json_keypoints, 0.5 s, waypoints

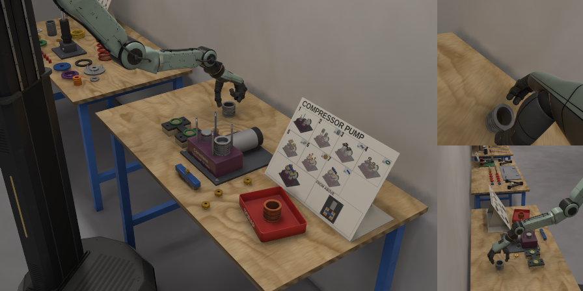R 444 569 70, 0 0 -100, 62 78 0, 70, tips 20 11 148, 31 101 150, 8 101 149, -14 48 79. Base. Camera 1029 -1315 1103, -27 80 -54, 95 31 -1
{"arm": {"points": [443.5, 569.4, 189.7, 415.7, 533.6, 69.7, 471.8, 604.6, 69.6], "thumb": [19.8, 11.3, 148.5], "index": [31.1, 100.9, 149.6], "middle": [8.5, 100.9, 149.5], "ring": [-13.6, 48.1, 79.4]}, "base": [0.0, 0.0, 0.000]}

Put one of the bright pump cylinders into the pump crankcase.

{"arm": {"points": [443.7, 569.8, 164.2, 426.9, 548.0, 44.2, 461.2, 591.3, 44.2], "thumb": [19.9, 26.4, 148.5], "index": [31.1, 85.7, 149.6], "middle": [8.4, 85.7, 149.6], "ring": [-13.7, 48.8, 78.8]}, "base": [0.2, 0.0, 0.000]}
